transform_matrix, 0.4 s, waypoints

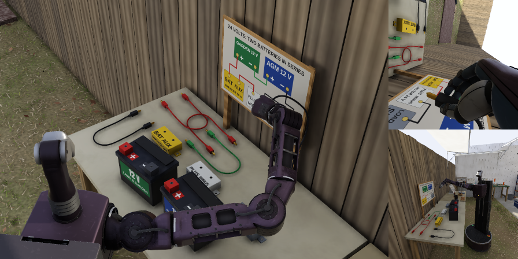R 531 -468 1194, 77 -27 -57, 38 92 8, 11, tips 13 27 104, 20 52 105, 4 51 105, -9 36 47, -18 35 43. Base. Camera -643 -388 2115, 75 9 -65, 12 -99 0
matrix: -0.506 0.384 0.773 0.531 0.280 0.920 -0.274 -0.468 -0.816 0.078 -0.573 1.194; gripper: 0.011; thumb: 0.013 0.027 0.104; index: 0.020 0.052 0.105; middle: 0.004 0.051 0.105; ring: -0.009 0.036 0.047; little: -0.018 0.035 0.043
base: 0.000 0.000 0.000

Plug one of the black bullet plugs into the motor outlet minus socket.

matrix: -0.499 0.336 0.799 0.515 0.173 0.942 -0.288 -0.458 -0.849 -0.006 -0.528 1.204; gripper: 0.000; thumb: 0.014 0.049 0.095; index: 0.018 0.041 0.101; middle: 0.004 0.039 0.100
